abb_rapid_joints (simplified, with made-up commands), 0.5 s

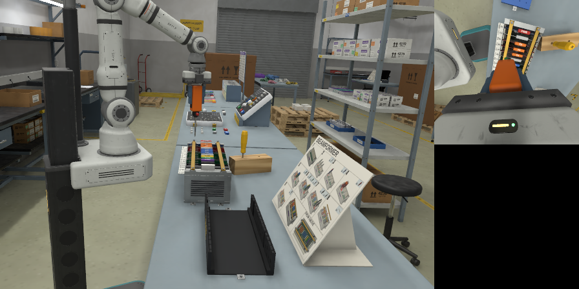R joints 2 -9 128 0 61 96, 379 -13 336, 0 0 -100, 99 -13 0, 42. Torso joints 594. Base. Camera -250 -1379 549, 46 85 -26, 88 -46 5
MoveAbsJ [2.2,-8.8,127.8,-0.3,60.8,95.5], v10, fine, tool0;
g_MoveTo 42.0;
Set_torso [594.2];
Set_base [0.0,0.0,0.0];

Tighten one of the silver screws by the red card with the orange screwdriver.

MoveAbsJ [-12.7,-0.7,122.6,0.1,57.8,110.1], v300, fine, tool0;
g_MoveTo 32.0;
Set_base [0.2,0.0,0.0];
